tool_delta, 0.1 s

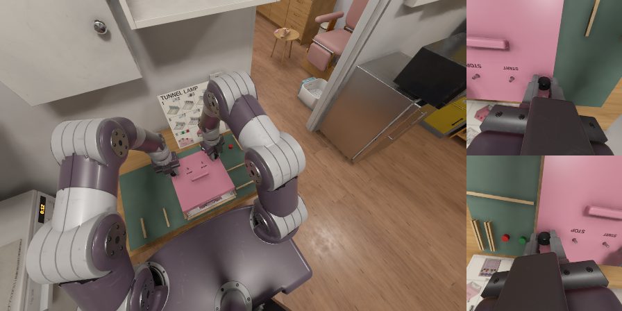R -87 693 444, 0 100 0, -69 0 -72, 25. L -265 693 354, 1 100 1, -94 1 -35, 25. Base. Camera 830, 0 84 54, 100 0 0

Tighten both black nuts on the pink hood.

R500500500500500500498 L500500500500500500497 B500500500
